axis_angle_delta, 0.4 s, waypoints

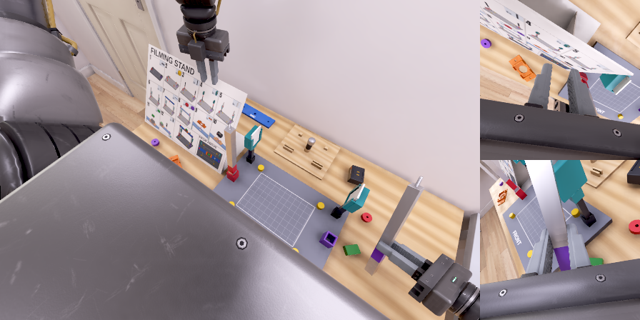R 356 -189 143, 30 85 -43, 85 -45 -29, 19. L 437 389 278, 1 0 -100, 29 -96 0, 22. Base. Camera 105 40 633, 41 30 -86, 59 -81 0

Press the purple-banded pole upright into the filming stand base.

right position: -1.5 6.0 2.0; rotation: 0.56 -0.59 0.58 27.0; gripper: 0.0
left position: 0.0 0.0 0.0
